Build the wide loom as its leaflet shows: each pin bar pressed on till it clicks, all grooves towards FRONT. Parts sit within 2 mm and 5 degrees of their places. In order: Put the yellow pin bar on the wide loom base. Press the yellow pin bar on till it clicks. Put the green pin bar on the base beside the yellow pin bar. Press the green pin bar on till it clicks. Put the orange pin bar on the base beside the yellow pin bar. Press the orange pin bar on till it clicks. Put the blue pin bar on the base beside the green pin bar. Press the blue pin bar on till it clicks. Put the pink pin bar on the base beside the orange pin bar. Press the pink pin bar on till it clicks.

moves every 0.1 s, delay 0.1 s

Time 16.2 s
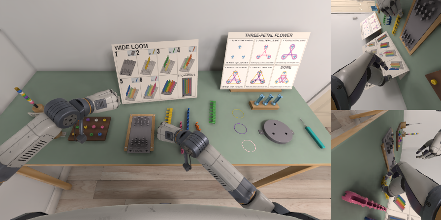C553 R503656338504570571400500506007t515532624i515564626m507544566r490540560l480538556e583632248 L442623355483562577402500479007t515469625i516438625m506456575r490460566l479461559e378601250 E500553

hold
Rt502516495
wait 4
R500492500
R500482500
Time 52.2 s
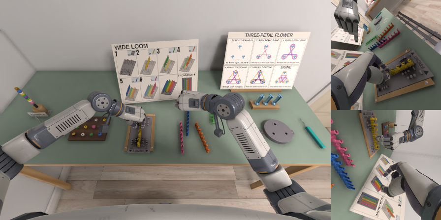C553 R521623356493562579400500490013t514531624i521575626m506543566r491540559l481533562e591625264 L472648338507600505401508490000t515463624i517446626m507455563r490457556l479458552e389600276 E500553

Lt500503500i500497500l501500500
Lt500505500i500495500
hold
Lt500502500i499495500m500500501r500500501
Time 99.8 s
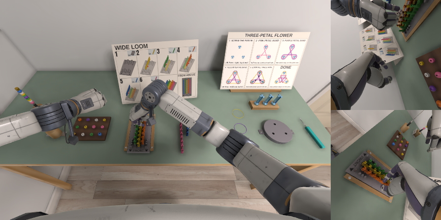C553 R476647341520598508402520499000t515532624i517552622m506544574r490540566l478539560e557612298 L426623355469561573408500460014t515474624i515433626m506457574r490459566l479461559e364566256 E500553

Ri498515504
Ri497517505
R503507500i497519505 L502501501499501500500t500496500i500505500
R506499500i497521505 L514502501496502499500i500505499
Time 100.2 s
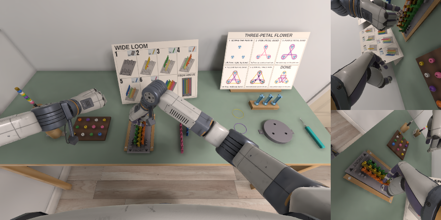C553 R476647341520598508402520499000t515533624i517552623m506544574r490540566l478539560e557612298 L426623355469561573408500460014t515474624i515433626m506457574r490459566l479461559e364566256 E500553

R509490500i497522505 L528504501493504499500i500504500
R514478502501501499500i497519503 L541505500490506499500t500497499i500504499e510503530
R519468503504502500500 L548505500489507498500t501494498i501507498m500500497r500500498l500500498
R534474504508503500500i500493499 L551504499488507498500t500499500i500502500m500499500r500501500l501500500
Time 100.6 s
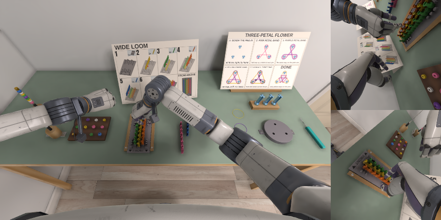C553 R481640340521597509402521500011t515533624i514573628m506544574r490540566l478539560e560611298 L439625355475570567406498467006t515469624i516439625m506457574r490459566l479461559e367567263 E500553

R547485505511504500500i501488498 L551505498488507499500t500496499i500504499m500500499r500500499l500500499
R553492507513505500500i501488498 L552505499488507499500t500496499i500504499m500500497r500500497l501500497
R553494507513505500500 L552506499487507498500t499502501i499496501m500500501r500500501l500500501
R553494507513505500500i500498499 L551506499487507498500
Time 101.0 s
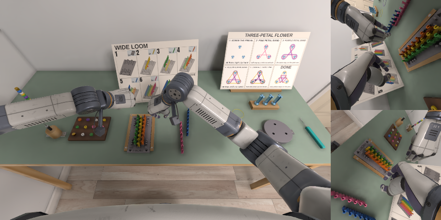C553 R500634344521595524402520509006t515532624i515562626m506544574r490540566l478539560e576611296 L461628354483581556403495477000t516464623i516444624m506456571r490460563l479461557e375570280 E500553

R553494506513505500500 L550506499488507498500m500500502r500500502l500500502e533501538
R553494506513505500500 L550506499488507498500m500500501r500500501l500500501e535500536
R553494507513505500500 L551505500488507498500t500501500e538501534
R553494507513505500500 L551505500488507498500e540503531
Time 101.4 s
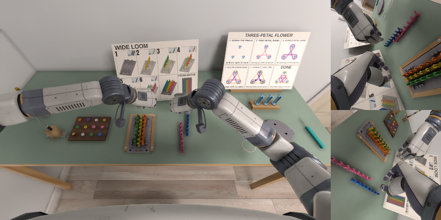C553 R522631347523589540403516520005t515533624i516561625m506544574r490540566l478539560e597610286 L483631354490590542401495488007t515469624i515438626m507456574r490460566l478461559e389571296 E500553

R553494507513505500500 L551506500488507498500e542504528
R553494507513505500500 L551506500488507498500
R553494507513505500500e536485463 L551506499488507498500
R552494507513505500500e533483463 L551507499488507498500
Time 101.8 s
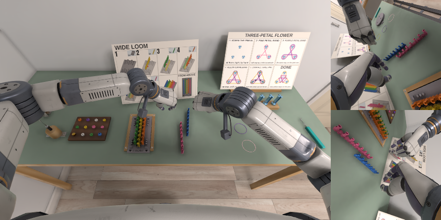C553 R545628351526580554405511529005t515533624i516561625m506544574r490540566l478539560e615605272 L505633353496597526400496499007t515469624i515437626m507456574r490460566l478461560e407573309 E500553

R552494507513505500500e531479463 L550507500489507498500
R553494507513505500500e528476464 L546510500490506498500
R551495507513504500500 L538515499491505499500
R544496506511504500500 L524520499494503499500
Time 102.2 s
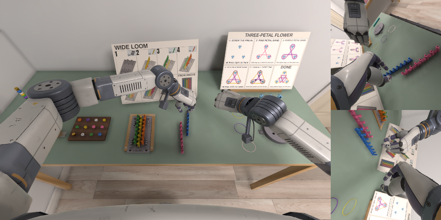C553 R567625355530569566407504538005t515533624i516561625m506544574r490540566l478539560e628597256 L525637353500600510400499509007t515469624i515437626m507456574r490460566l478461560e427577315 E500553

R534496505509503500500 L509520500
R519498503505502500500 L500514501
R506499501
hold
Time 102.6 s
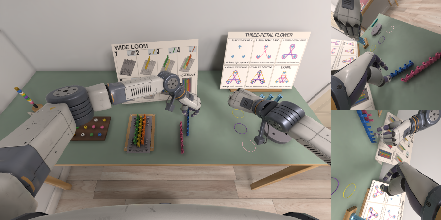C553 R579623357532562572409500541005t515533624i516561625m506544574r490540566l478539560e634589248 L529644352501600506401500511007t515469624i515437626m507456574r490460566l478461560e436582315 E500553

hold
L500505500
L499511501
L499513501
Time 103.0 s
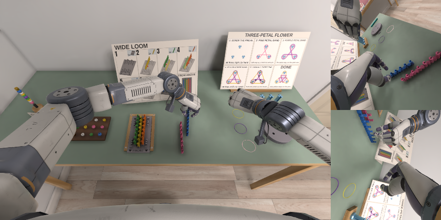C553 R579623357532562572409500541005t515533624i516561625m506544574r490540566l478539560e634589247 L529645353501600507401500511007t515469624i515437626m507456574r490460566l478461560e436582315 E500553

L500511501
L500510500
L500510499
L500506500
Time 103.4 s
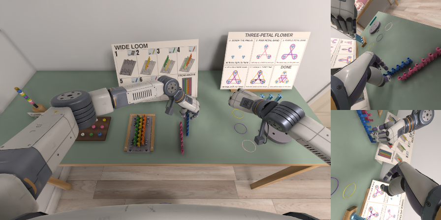C553 R579623357532562572409500541005t515533624i516561625m506544574r490540566l478539560e634589247 L529650353501600506401500511007t515469624i515437626m507456574r490460566l478461560e437585314 E500553

L500502500
hold
hold
Lt500495500i501506500
hold
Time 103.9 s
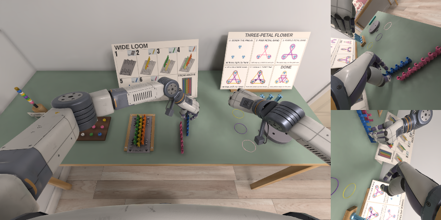C553 R579623357532562572409500541005t515533624i516561625m506544574r490540566l478539560e634589247 L529651353501600507401500511007t515469624i515437626m507456574r490460566l478461560e437586313 E500553

Li501507500
Lt500496500i500506500
Lt500496500i500506499
Lt500498500i500504499
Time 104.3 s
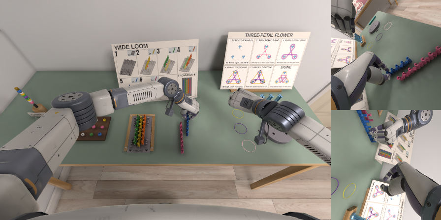C553 R579623357532562572409500541005t515533624i516561625m506544574r490540566l478539560e634589247 L529651353501600507401500511000t515464624i516444627m507456574r490460566l478461560e437586313 E500553

Lt501496499i501506498r500500499
Lt501491497i502510497m500500497r500500497l501500497
hold
Lt501490497i502511497m500500497r500500497
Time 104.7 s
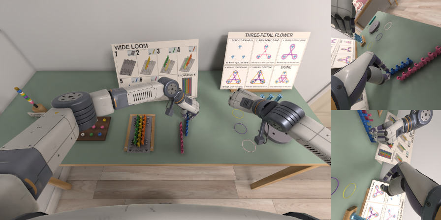C553 R579623357532562572409500541005t515533624i516561625m506544574r490540566l478539560e634589247 L529651353501600507401500511000t515463624i517446626m507456573r490460564l479461558e437586313 E500553

Lt501491497m500500497r500500497l501499497
Lm500500497
Lm500500497r500500497
Li501509497m500500497l501500501
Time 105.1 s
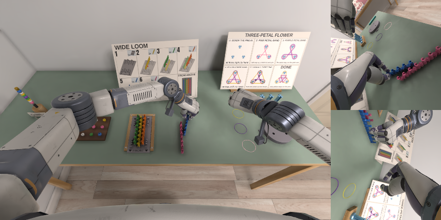C553 R579623357532562572409500541005t515533624i516561625m506544574r490540566l478539560e634589247 L529651353501600507401500511000t515464625i517448626m507456569r490460561l479460555e437586313 E500553

Lt501491498i500507498
Lm500500499
hold
Lt502491497
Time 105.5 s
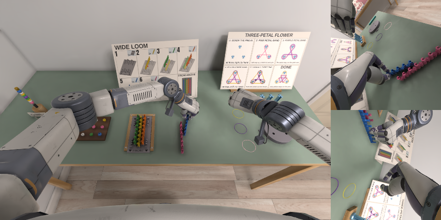C553 R579623357532562572409500541005t515533624i516561625m506544574r490540566l478539560e634589247 L529651353501600507401500511000t514465625i516448626m507456567r490460560l479460556e437586313 E500553

Li501507498
hold
hold
hold
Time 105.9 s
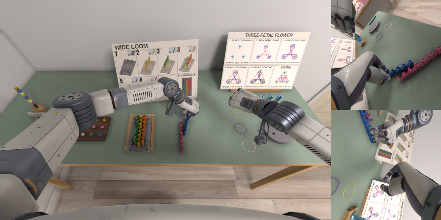C553 R579623357532562572409500541005t515533624i516561625m506544574r490540566l478539560e634589247 L529651353501600507401500511000t515465625i516448626m507456567r490460560l479460556e437586313 E500553

hold
L500490500
L500480500e495487505
L500475500e495484506
L500478500
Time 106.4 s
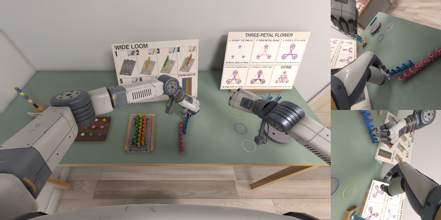C553 R579623357532562572409500541005t515533624i516561625m506544574r490540566l478539560e634589247 L529647353501600507401501511000t515465625i516448626m507456567r490460560l479460556e436583314 E500553

L500487500
hold
L500500500
hold
L499498500
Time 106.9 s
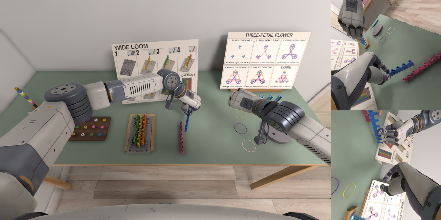C553 R579623357532562572409500541005t515533624i516561625m506544574r490540566l478539560e634589247 L529641353501600507401500511000t515465625i516448626m507456567r490460560l479460556e435580315 E500553

L495490499
L487483497500499500500
L471486494500497500500
L457494491500496500500
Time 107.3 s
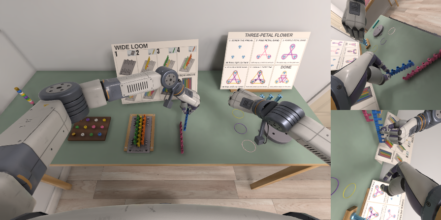C553 R579623357532562572409500541005t515533624i516561625m506544574r490540566l478539560e634589247 L526637352501600507401500510000t515465625i516448626m507456567r490460560l479460556e431578315 E500553

L450499489500495500500e451495487
L449500489499495500500e451494483
L450500489499495500500e453495480
L450501489499495500500e455496477
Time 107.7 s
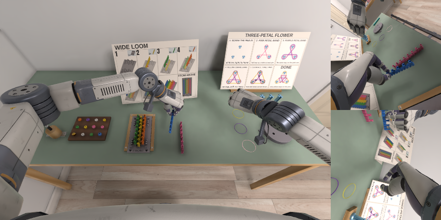C553 R579623357532562572409500541005t515533624i516561625m506544574r490540566l478539560e634589247 L507636348501600507400501504000t515465625i516448626m507456567r490460560l479460556e412576310 E500553

L450501489499495500500e456495474
L449500489499495500500e459494472
R500500500 L449500489499495500500e461493470
L450501489499496500500
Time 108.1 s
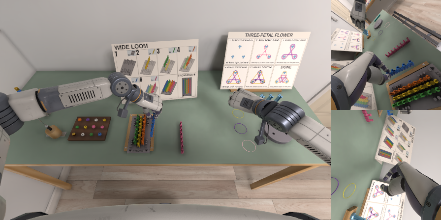C553 R579623357532562572409500541005t515533624i516561625m506544574r490540566l478539560e634589247 L486636343501600507400501496000t515465625i516448626m507456567r490460560l479460556e393574299 E500553

L453503490499496501500
L460506491500496501500
L475513495
L490519498
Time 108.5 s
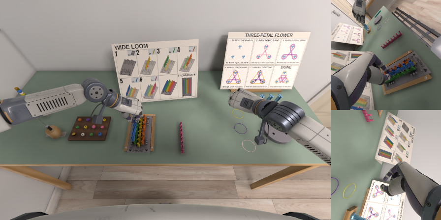C553 R579623357532562572409500541005t515533624i516561625m506544574r490540566l478539560e634589247 L466637338500600506401500490000t515465625i516448626m507456567r490460560l479460556e380572286 E500553

L499522500499500500500
L500519501
L500511500
hold
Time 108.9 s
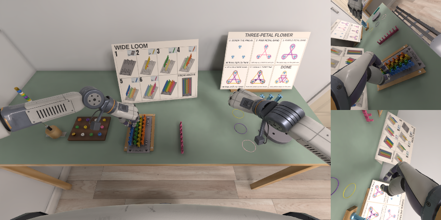C553 R579623357532562572409500541005t515533624i516561625m506544574r490540566l478539560e634589247 L464645338500600505401501489000t515465625i516448626m507456567r490460560l479460556e380575284 E500553

hold
hold
L501503500
L500505500
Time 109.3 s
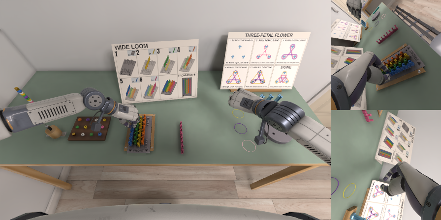C553 R579623357532562572409500541005t515533624i516561625m506544574r490540566l478539560e634589247 L464646338500600506401501489000t515465625i516448626m507456567r490460560l479460556e380576284 E500553

L500506500
L500504500
hold
hold
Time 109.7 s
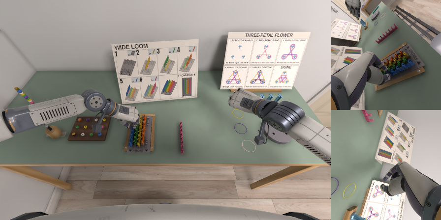C553 R579623357532562572409500541005t515533624i516561625m506544574r490540566l478539560e634589247 L464648337500600506401501489000t515465625i516448626m507456567r490460560l479460556e380577284 E500553

L500500501
hold
L500500500t501493498i501505498l500501501
L499500500t500498499i500502499l500501500
L498500500t500501500i500499500l500499500
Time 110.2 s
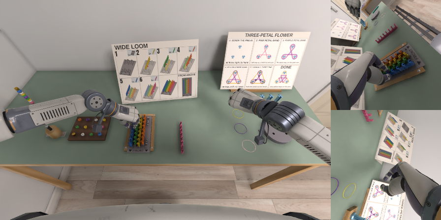C553 R579623357532562572409500541005t515533624i516561625m506544574r490540566l478539560e634589247 L464648338500600506401501489000t515465625i516448626m507456567r490460560l479460556e380577284 E500553

L498500500t500502500i499496501l500499500
L498500500t500503500i499493501
Lt500504499i498487500m500500503r500500502l500500502
L499500500t501503499i499487498m500500505
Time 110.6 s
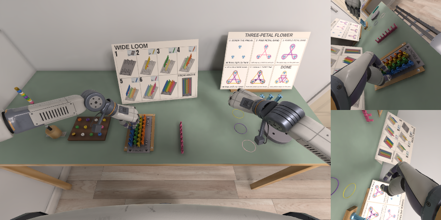C553 R579623357532562572409500541005t515533624i516561625m506544574r490540566l478539560e634589247 L463648338500600506401501489002t514469625i516447626m507456567r490460560l479460556e380577284 E500553

Lt501499499i500493498m500500506
Lt500496500m500501504r500500502l500500502
Li499497501m500500502r500500502
Lm500500502r500500502
